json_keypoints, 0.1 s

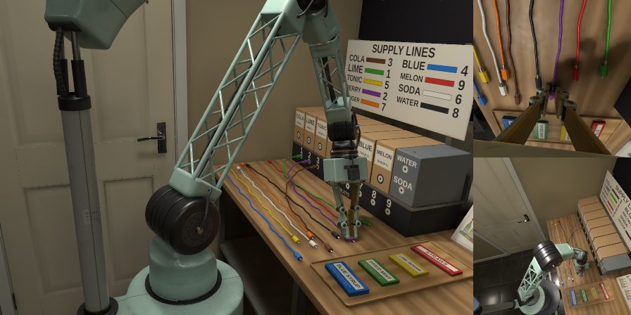R 115 -565 28, -34 3 -94, -9 -100 0, 15. Base. Camera -791 156 638, 89 -32 -32, -33 -94 2
{"arm": {"points": [156.6, -568.7, 140.6, 116.9, -547.8, 27.9, 113.7, -582.2, 27.9]}, "base": [0.0, 0.0, 0.000]}

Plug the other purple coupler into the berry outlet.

{"arm": {"points": [157.3, -567.6, 158.6, 116.8, -554.1, 45.9, 115.1, -574.0, 45.9]}}
